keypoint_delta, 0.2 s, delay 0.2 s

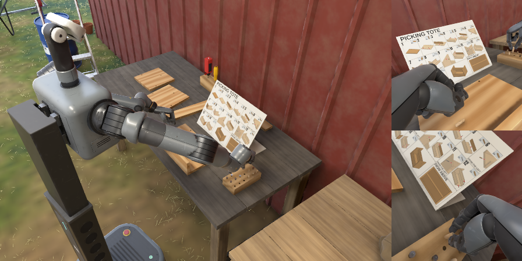R 224 1166 1076, 2 100 4, 48 -4 88, 0, tips 16 37 124, 24 55 125, 6 44 68, -13 41 60. L -149 1127 1339, 32 87 -37, -92 18 -36, 0, tips 38 -63 102, 25 -43 65, 6 -41 65, -13 -38 59. Base. Camera 2048, -1 66 76, 100 1 0

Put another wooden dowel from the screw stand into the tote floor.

R438482581503501498506501496t502505499i500494498m500500500r500500501 L499500500t499499500i500500500m500500500r500500501 B500500500
